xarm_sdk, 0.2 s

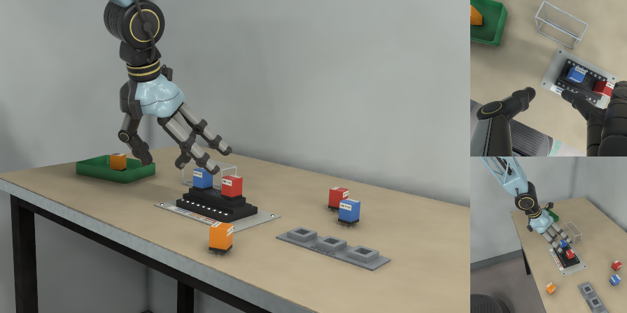R 626 79 107, 34 14 -93, 44 -90 3, 49, tips 0 -37 176, 30 122 160, 0 35 178, -30 117 164. Camera -40 -765 347, 70 68 -21, 70 -71 4
arm.set_servo_cartesian([625.6, 79.1, 106.8, 178.3, -21.4, 26.5])
arm.set_gripper_position(275)
arm.move_thumb(0.0, -37.3, 175.6)
arm.move_index(30.3, 121.8, 159.6)
arm.move_middle(0.0, 35.2, 177.9)
arm.move_ring(-30.3, 116.9, 163.8)

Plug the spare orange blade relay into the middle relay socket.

arm.set_servo_cartesian([609.8, 23.9, 103.6, 178.3, -20.8, 25.7])
arm.set_gripper_position(277)
arm.move_index(30.3, 125.6, 155.9)
arm.move_middle(0.0, 35.0, 177.9)
arm.move_ring(-30.3, 122.2, 159.3)
